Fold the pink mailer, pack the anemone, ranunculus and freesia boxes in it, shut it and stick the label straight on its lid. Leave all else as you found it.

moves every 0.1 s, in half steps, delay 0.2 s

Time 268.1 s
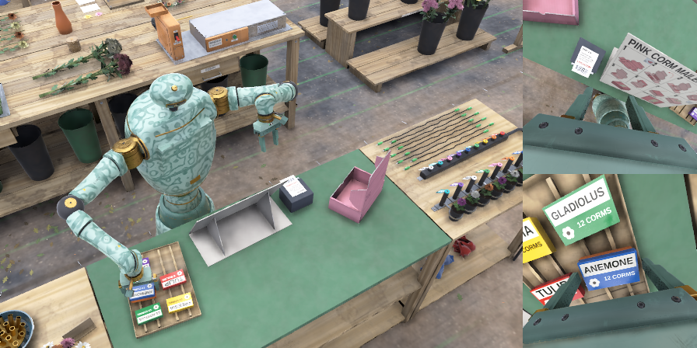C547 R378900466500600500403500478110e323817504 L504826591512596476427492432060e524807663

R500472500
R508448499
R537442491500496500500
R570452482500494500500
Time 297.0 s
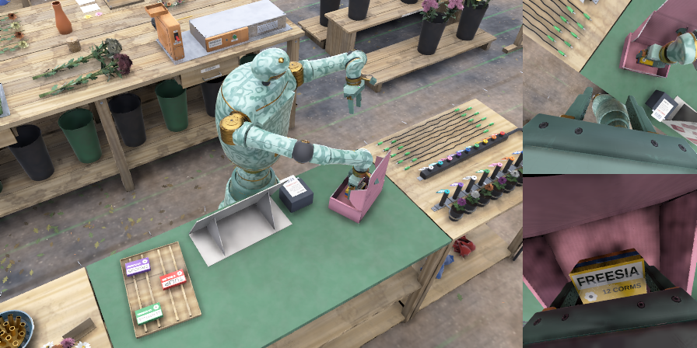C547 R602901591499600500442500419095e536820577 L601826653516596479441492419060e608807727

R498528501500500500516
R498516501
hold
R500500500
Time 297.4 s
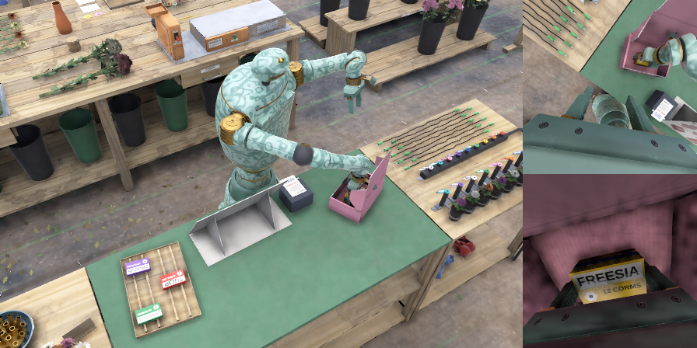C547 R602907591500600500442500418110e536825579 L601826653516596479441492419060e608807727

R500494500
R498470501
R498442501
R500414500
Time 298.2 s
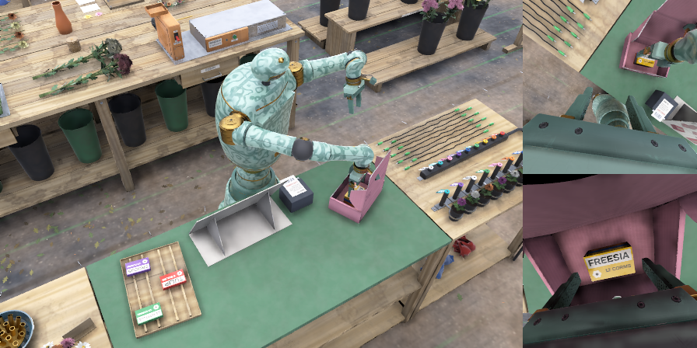C547 R602887591500600500442500418110e535811575 L601826653516596478441492419060e608807727

R498488501
hold
hold
R491478499498508494477 L503512497
R483456500495516491460 L510528492501500497494
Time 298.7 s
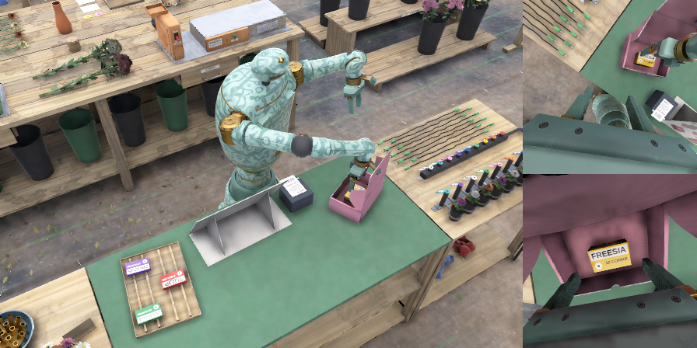C547 R602882591500600500442500418110e534808575 L601826653516596479441492419060e608807727

R475438500493524487460 L515542488501500496500
R470432500493528486460e465428472 L519552487500500494492
R470426500495528485462e462428475 L522558486500498494500
R472426499495528485469 L524562485500498494496
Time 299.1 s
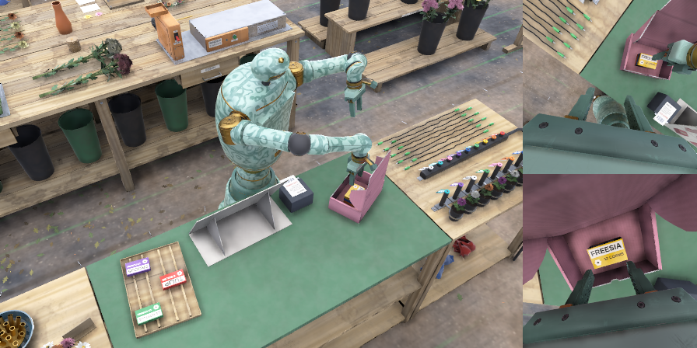C547 R599873591507600496432502426045e528796568 L604833651518596479441493419051e608814726

R480430497495530485500 L526564482502500493500
R489434493495530485500 L526562484501500491496e498556488
R500438489498532484500 L524562485499498492500
R508444487500534483500 L523562481500498494497
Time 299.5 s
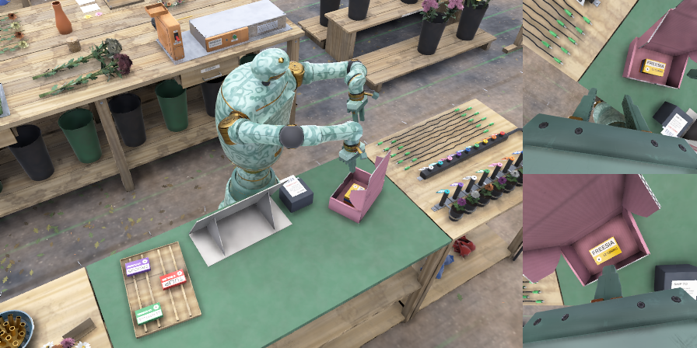C547 R594858590517598489419508442000e521784565 L609847647522595480442497419043e609825724

R516446484500534483500 L518562474499500492500
R517446483500534483500 L512560468499500490496
R520446484502534482500 L503554461495500491500
R519446483502534480500 L496550453492500490500e487556464
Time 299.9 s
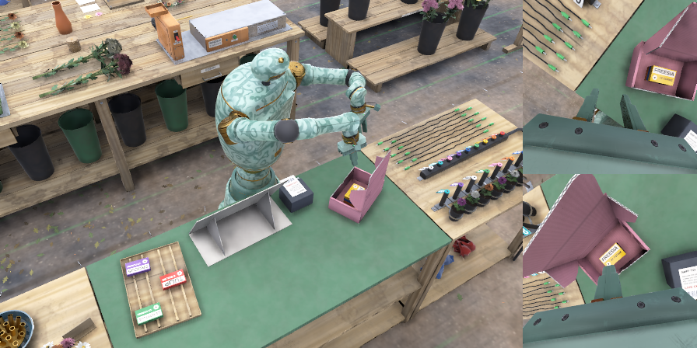C547 R596846587526595484409518464000e517778566 L614860643528594480442500419036e607836720

R521452482500534481500 L490546448492500490500e485554459
R522456479502534482500 L489544446492500490500e483550459
R526466478505534485500 L489544446492500490500
R532474476508534487500 L489544446492500490500
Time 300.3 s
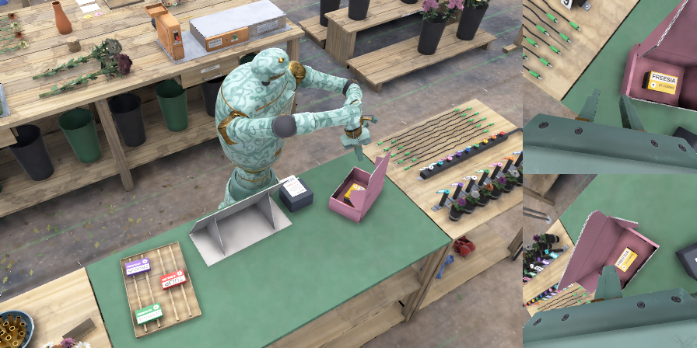C547 R600836584533591477406531487000e516774568 L613871633534591476442500418036e604846712

R537486474511534490500 L493544456494500489500
R541494473514534491500 L496542465495500491500
R542498470514536491500 L501538474
R542498470513536489500 L504538482
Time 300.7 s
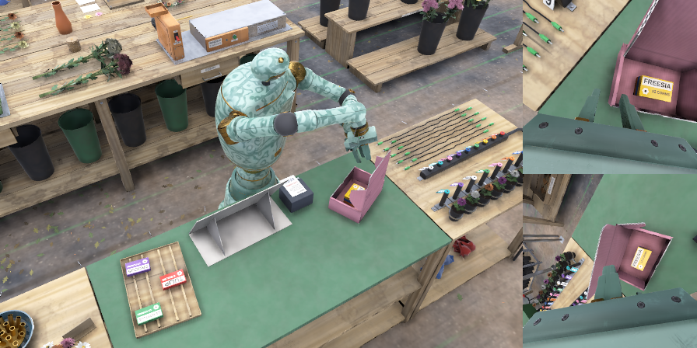C547 R608831578535590475409539514000e520777570 L612880623540587472442501418036e601855706

R541500471513534489500 L507538489
R537504474512534492500 L507538491
R531516479510528492500 L508536493
R524528485506520494500 L508538493
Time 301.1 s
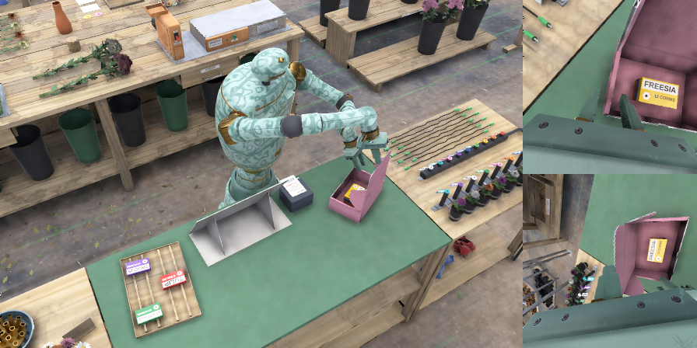C547 R616831572534591476419542541000e527783575 L613889619541587472442500418036e598859704

R510540492503510497500 L508532493
R500546500 L507526495
R496530501 L504514499
hold
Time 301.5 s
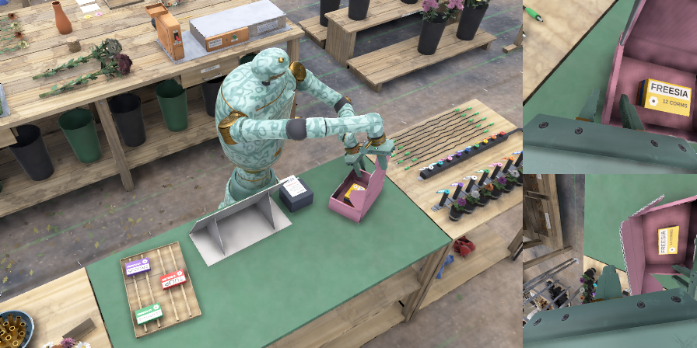C547 R620838569534591476426542553000e529789575 L615896617541587472442500418036e596861704

hold
R499498503 L498498501500500500464
hold
hold
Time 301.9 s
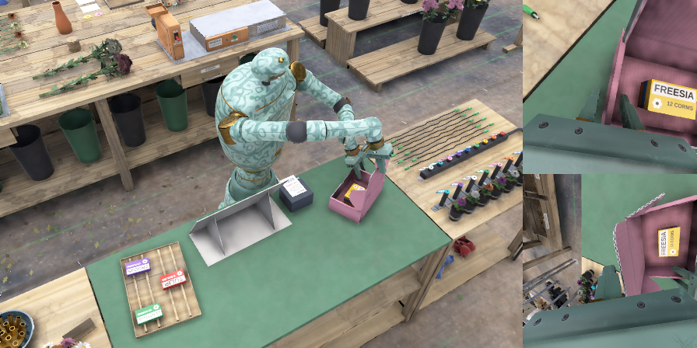C547 R620841569534591475426542552000e529789575 L616898617541587471442500418036e596862704

hold
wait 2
R478500514
R457500528
R448500533
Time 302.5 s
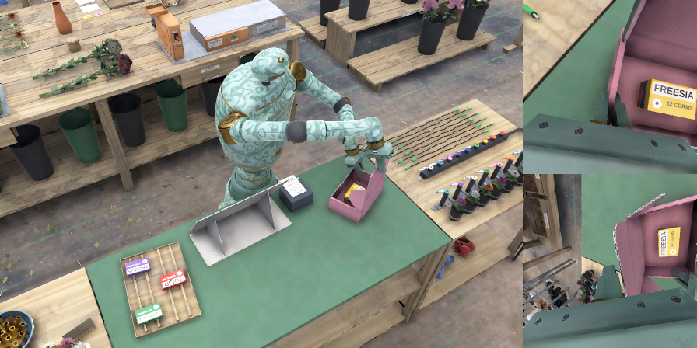C547 R620841570534591475426542552000e528788573 L616898617541587471442500418009e596862704

R452502532
R458502530
R461502529
R463500526
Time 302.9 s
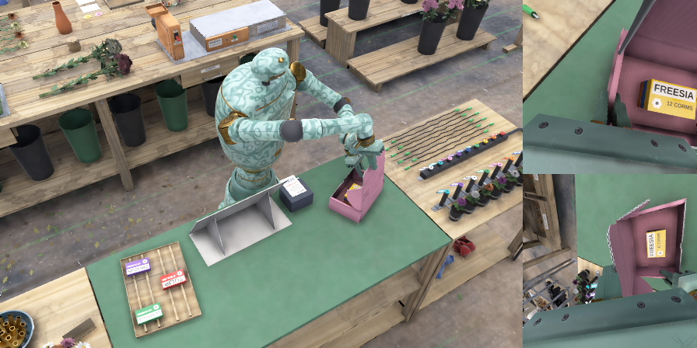C547 R610842576535590475426543552000e522782568 L615898617541587471442500419009e596862704

R463502526
R464506525
R464514525 L501500502501498502500
R466524525
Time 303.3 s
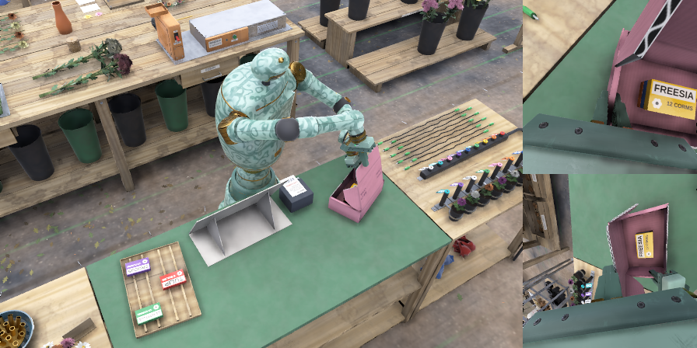C547 R603842582535590475426543552000e518779566 L615897617542586470441500419009e596862705

R472532523
R476540517
R479544514
R486546509
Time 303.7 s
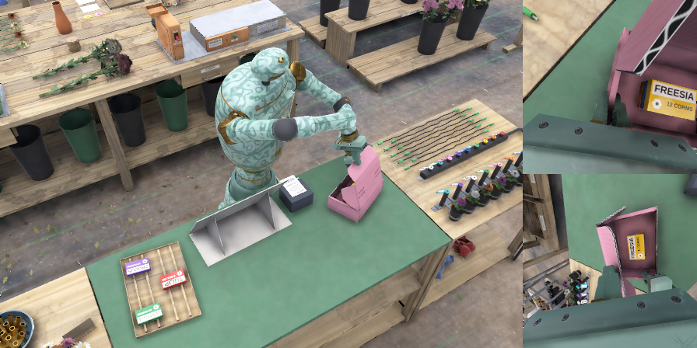C547 R597847586535590475426543552000e517779564 L615897617542586470441500419009e596862705

R491548505
R498550501
R503548497
R507544495504500505500
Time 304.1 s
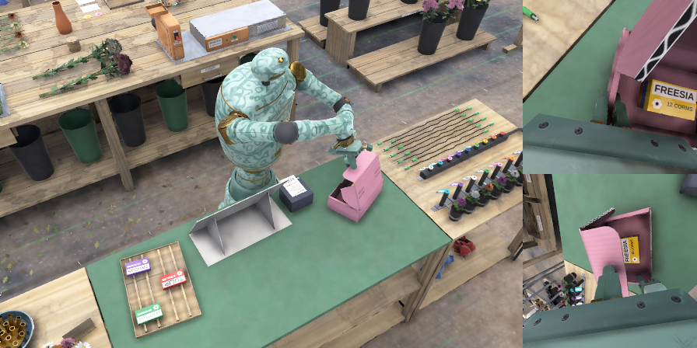C547 R595856587535590475426543552000e519782563 L615897617541586470441500419009e596862705

R510540492505500507500
R517536488
R524530483
R527522480
